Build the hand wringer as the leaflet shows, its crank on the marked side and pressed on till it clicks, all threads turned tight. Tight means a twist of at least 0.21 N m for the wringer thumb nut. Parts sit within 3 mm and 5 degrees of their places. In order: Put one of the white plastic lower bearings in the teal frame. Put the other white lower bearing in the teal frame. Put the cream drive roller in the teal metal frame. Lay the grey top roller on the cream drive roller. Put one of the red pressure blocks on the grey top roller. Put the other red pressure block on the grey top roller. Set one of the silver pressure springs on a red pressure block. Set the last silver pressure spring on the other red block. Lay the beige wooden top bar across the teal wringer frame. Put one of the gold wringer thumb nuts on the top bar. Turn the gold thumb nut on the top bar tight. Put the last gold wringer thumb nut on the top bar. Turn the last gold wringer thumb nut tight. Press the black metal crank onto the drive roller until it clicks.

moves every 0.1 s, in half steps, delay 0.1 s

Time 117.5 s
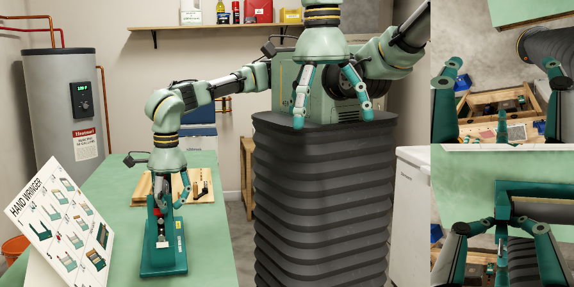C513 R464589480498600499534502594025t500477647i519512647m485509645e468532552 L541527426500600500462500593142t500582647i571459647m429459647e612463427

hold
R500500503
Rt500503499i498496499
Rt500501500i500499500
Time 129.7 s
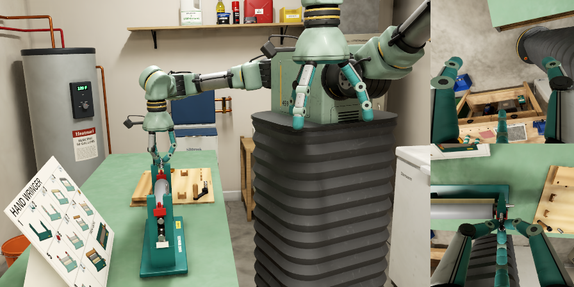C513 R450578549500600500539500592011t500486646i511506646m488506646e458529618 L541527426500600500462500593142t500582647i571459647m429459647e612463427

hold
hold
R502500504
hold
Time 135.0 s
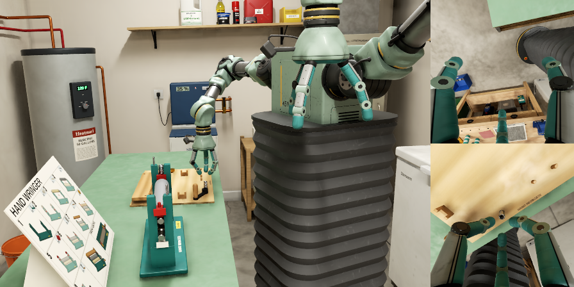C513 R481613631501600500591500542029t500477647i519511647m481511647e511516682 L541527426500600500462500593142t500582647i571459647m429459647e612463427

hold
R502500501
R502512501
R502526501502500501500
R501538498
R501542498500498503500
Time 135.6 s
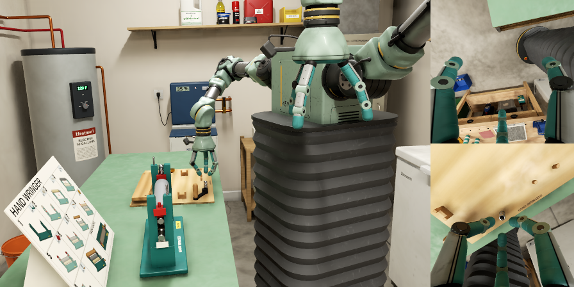C513 R481616631500600500591500542029t500477647i520511647m481511647e510518682 L541527426500600500462500593142t500582647i571459647m429459647e612463427

R501540498
R503534500t500504500i496498500m504498500
R502524501t500509500i493496500m507496500
R502516501t500504499i495497498m505497498
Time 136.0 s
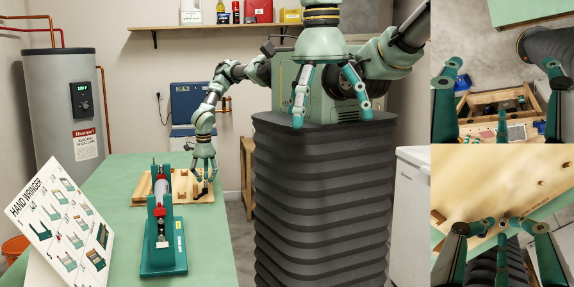C513 R481621631500600500590500543028t500478647i519511647m481511647e508520681 L541527426500600500462500593142t500582647i571459647m429459647e612463427

Rt500502500i497498500m502499500
Rt500505500i496498500m504498500
Rt500504501m502499501
R503498500t500504500m504498500
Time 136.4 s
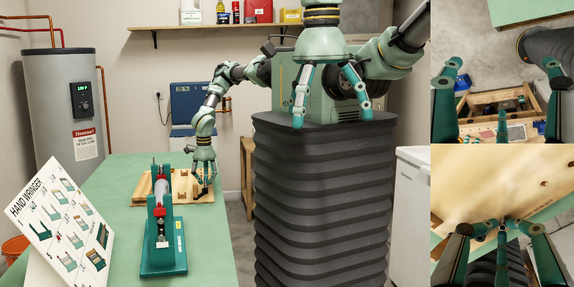C513 R481624631499600500590501543016t500484646i514508647m486508646e507522680 L541527426500600500462500593142t500582647i571459647m429459647e612463427

Rt500501499i496498498m503498498
Rt500504497i493496496m506496496
Rm506497496
Rt500506497i492496496m507497497
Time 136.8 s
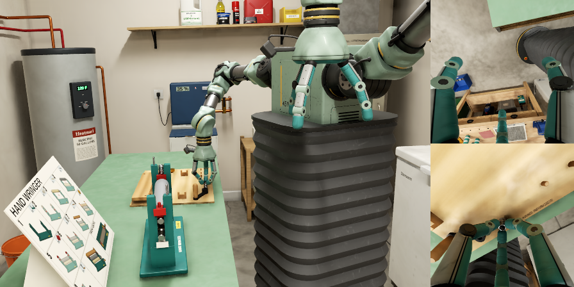C513 R481624631499600500590501543011t500486646i512507646m488506646e507522680 L541527426500600500462500593142t500582647i571459647m429459647e612463427

R502496501
R502484501t500505498
R502464501
R501422498i493495496
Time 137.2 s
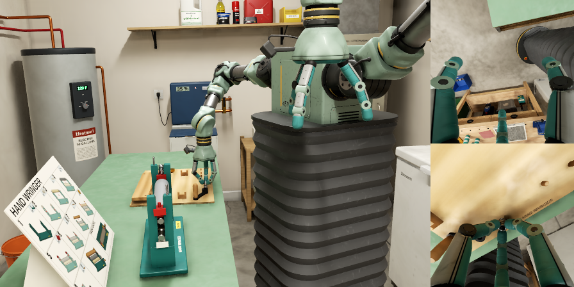C513 R481623631499600500590501543010t500487646i512507646m488507646e508521681 L541527426500600500462500593142t500582647i571459647m429459647e612463427

R497384495500498500500
R480360481500492500500
R462358464501484498500
R440374438501474498500
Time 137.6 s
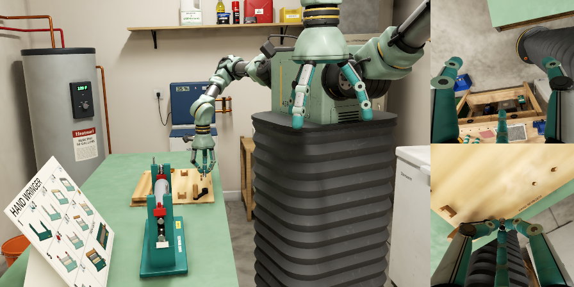C513 R480609630499600500590501544010t500487646i512506646m488507646e512514682 L541527426500600500462500593142t500582647i571459647m429459647e612463427

R424392415501468498500
R417406396498464499500
R417414384498462499500
R424418374498462499500e371564408
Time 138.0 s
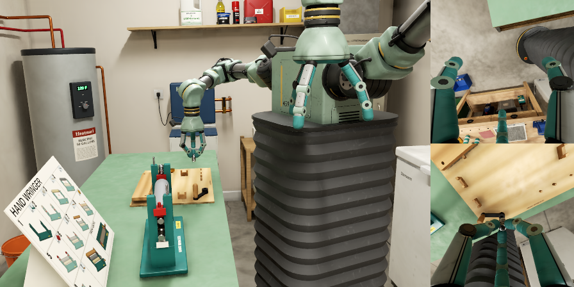C513 R468590617500600500581500559010t500487646i512506646m488507646e500523676 L541527426500600500462500593142t500582647i571459647m429459647e612463427

R434418369500462500500
R443418364500464500500
R451420360502464501500
R461420358502464501500
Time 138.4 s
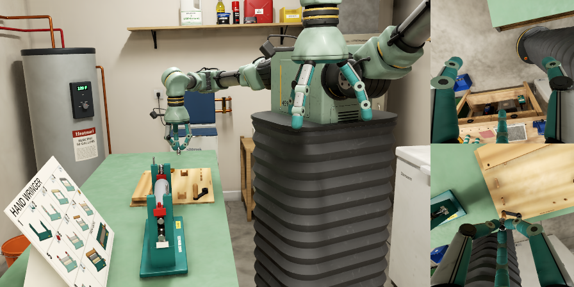C513 R457578597500600500567500574010t500487646i512506646m488507646e480528660 L541527426500600500462500593142t500582647i571459647m429459647e612463427

R468422355502462501500
R480426353500460500500
R496432350499458502500
R517444349499454502500
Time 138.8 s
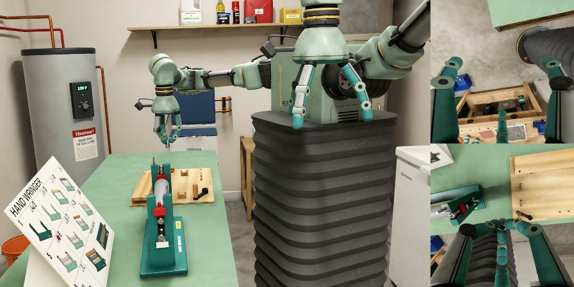C513 R451566574500600500551500586010t500487646i512506646m488507646e464524638 L541527426500600500462500593142t500582647i571459647m429459647e612463427

R538458348499452502500
R557472350500446500500
R567482351500442500500e465486343
R565488350500438500500
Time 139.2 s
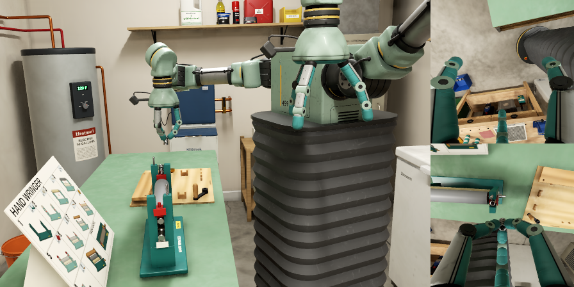C513 R455560553500600500530500595010t500487646i512506646m488507646e458520621 L541527426500600500462500593142t500582647i571459647m429459647e612463427

R554492345499436502500
R532496343497438500500i492496496
R512498340497440500500
R495498338498442499500e518478347
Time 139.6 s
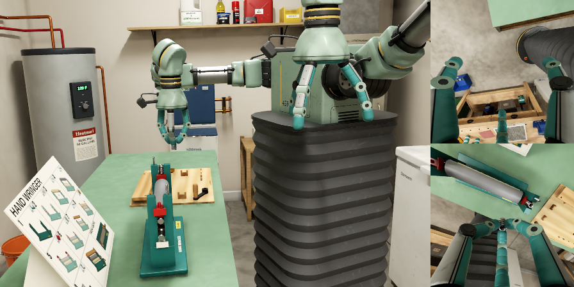C513 R464559526499600500493500600010t500487646i512506646m488507646e455516591 L541527426500600500462500593142t500582647i571459647m429459647e612463427

R485498338500442500500e529474346
R479498339499444502500e541474345
R478500343499446502500e552476344
R479510357497450500500
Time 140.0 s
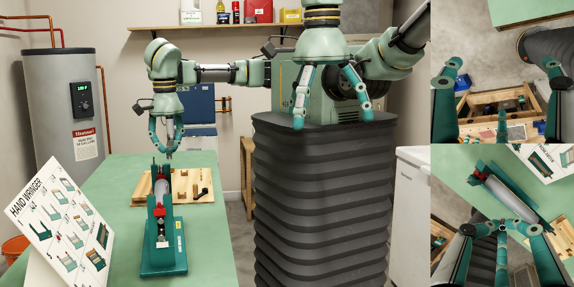C513 R462559503500600501466499594010t500487646i512506646m488507646e458513573 L541527426500600500462500593142t500582647i571459647m429459647e612463427

R483524378497458500500
R487536415497470500500
R492540450497482503500
R495534478
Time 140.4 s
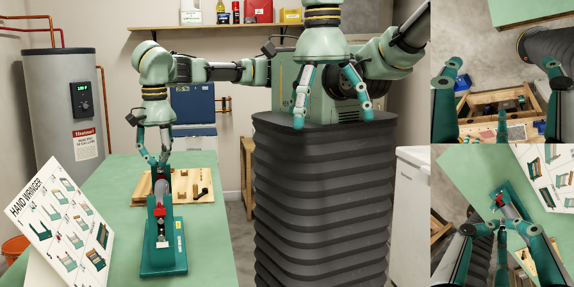C513 R459563481501600501444500583010t500487646i512506646m488507646e468512551 L542527426500600500462500593142t500582647i571459647m429459647e612463427

R498522493499496502500
hold
hold
hold
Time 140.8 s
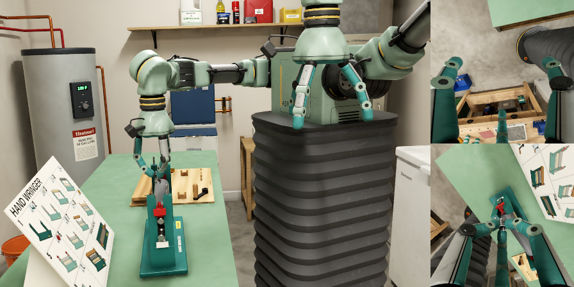C513 R459567479500600500442500581010t500487646i512506646m488507646e468514549 L541527426500600500462500593142t500582647i571459647m429459647e612463427

hold
hold
hold
hold
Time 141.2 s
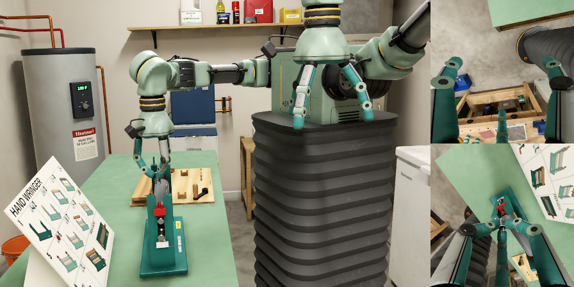C513 R459567479500600500442500581010t500487646i512506646m488507646e468514549 L541527426500600500462500593142t500582647i571459647m429459647e612463427

hold
R501498506
R502496507
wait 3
R502512504498496499500
R502524504
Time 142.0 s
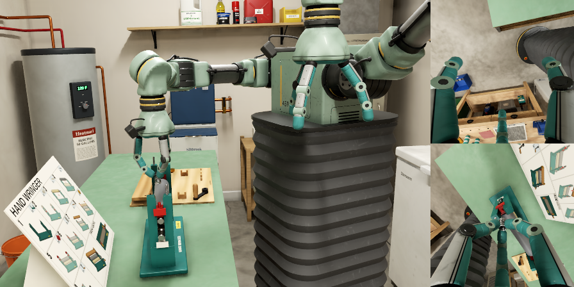C513 R459567479500600500442500581010t500487646i512506646m488507646e468514550 L541527426500600500462500593142t500582647i571459647m429459647e612463427

R502534504
R502534504500498500500
R502532504
R502526504
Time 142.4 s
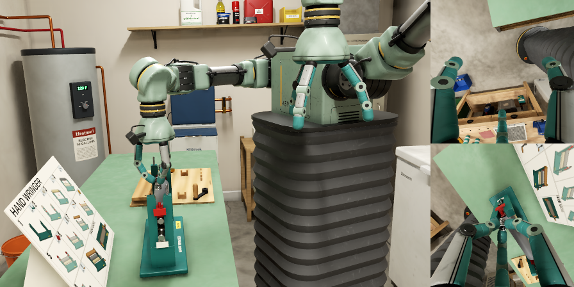C513 R459572479501600500440501580010t500487646i512506646m488507646e468517550 L541527426500600500462500593142t500582647i571459647m429459647e612463427

R503524503
R503522503
R502520504
R502516504
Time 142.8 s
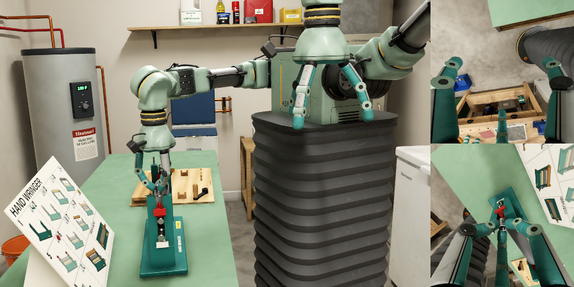C513 R459576479500600500440500580010t500487646i512506646m488507646e468520550 L541527426500600500462500593142t500582647i571459647m429459647e612463427

R502512504
R502508504
hold
hold
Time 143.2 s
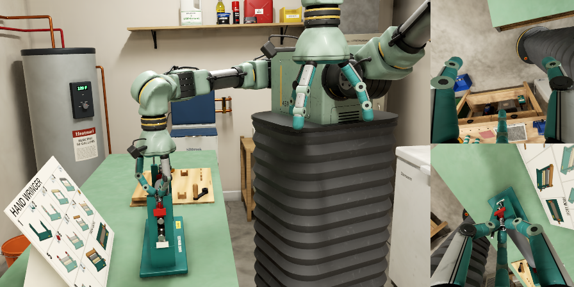C513 R459579479500600500440500580010t500487646i512506646m488507646e468521550 L541527426500600500462500593142t500582647i571459647m429459647e612463427

hold
hold
hold
R500500503
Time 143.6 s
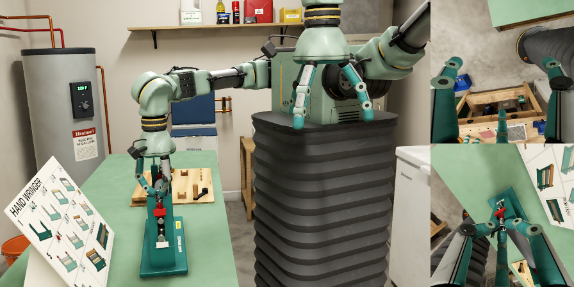C513 R459579479500600500440500580010t500487646i512506646m488507646e468521550 L541527426500600500462500593142t500582647i571459647m429459647e612463427

hold
hold
hold
hold
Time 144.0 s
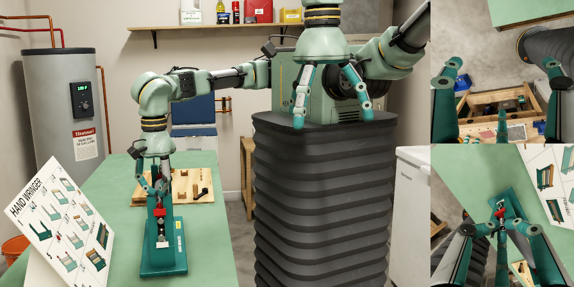C513 R459579479500600500440500580010t500487646i511506646m488506646e468522550 L541527426500600500462500593142t500582647i571459647m429459647e612463427

Rt500502499i496498498m504498498
Rt500501500i500500501m501500500
Rt500499500i501501500m499501500
Rt500497500i503502500m498502500
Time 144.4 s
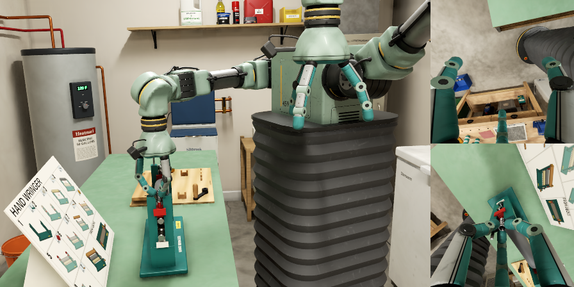C513 R459579479500600500440500580012t500486647i511506646m487507647e468522550 L541527426500600500462500593142t500582647i571459647m429459647e612463427

Rt500496500i504502500m497502500
Rt500497500
Ri505503502
Ri505503502
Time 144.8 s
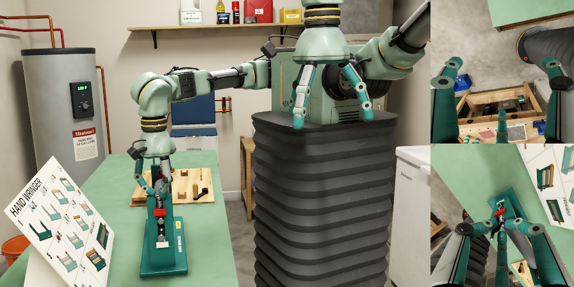C513 R459579479500600500440500580017t500482646i513507645m484509647e468522550 L541527426500600500462500593142t500582647i571459647m429459647e612463427

R502488504i505503502
R502472504
R499444517500504500500t500492500i511506501m493504500
R493412543500516500500t500483500i514508500m486508500e480454538
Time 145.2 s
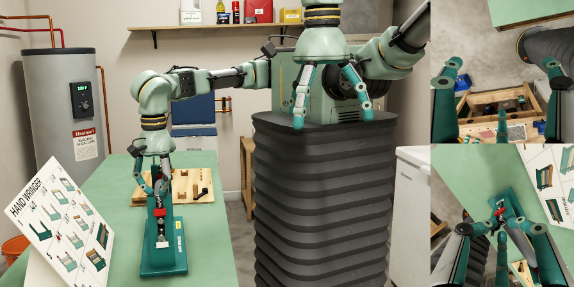C513 R459577479500600500440500580021t500482646i517510647m484509647e468521550 L541527426500600500462500593142t500582647i571459647m429459647e612463427

R484406583499532502500t500476500i519511500m479512500e461456574
R476430622500548500500t500474500i522513500m476514500e449478608
R467460651500560500500t500478500i520512500m479513500
R464484669501566498500t500486500
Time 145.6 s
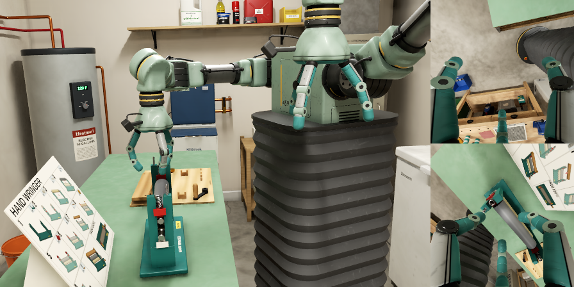C513 R456565491499600500454500589073t500454647i539522647m462522647e463514560 L542527426500600500462500593142t500582647i571459647m429459647e612463427

R463492673500568500500
R463496676500570500500
R464498674500570500500e484524657
R464498674501570498500e495526656
